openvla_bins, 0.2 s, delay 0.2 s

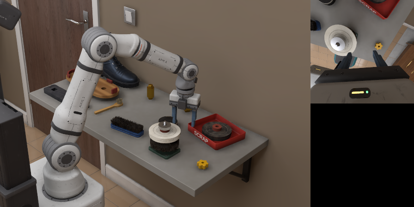R 112 70 1934, -1 87 48, 94 17 -29, 65. Base. Camera 1169, 1 -88 -48

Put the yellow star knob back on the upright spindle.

151 149 120 127 87 105 143 128 128 128
